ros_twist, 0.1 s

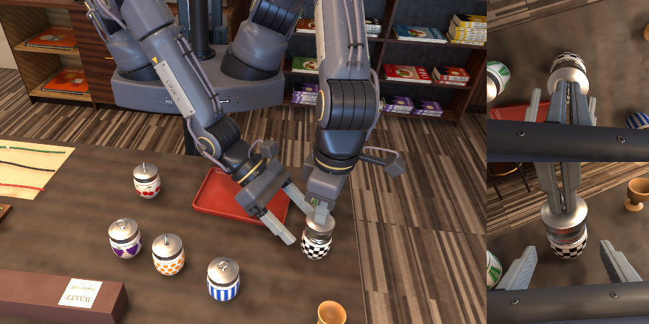R 571 199 838, 49 67 -56, 81 -59 0, 75. L 594 232 884, 0 1 -100, 86 -51 -1, 4. Camera 1036 54 1371, -77 6 -63, 6 100 3

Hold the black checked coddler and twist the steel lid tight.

right_twist: {linear: {x: 0.056, y: 0.069, z: -0.061}, angular: {x: 0.00, y: 0.00, z: 0.00}}
right_gripper: {position: 0.075}
left_twist: {linear: {x: -0.002, y: -0.003, z: -0.021}, angular: {x: 0.00, y: 0.00, z: 0.00}}
left_gripper: {position: 0.000}
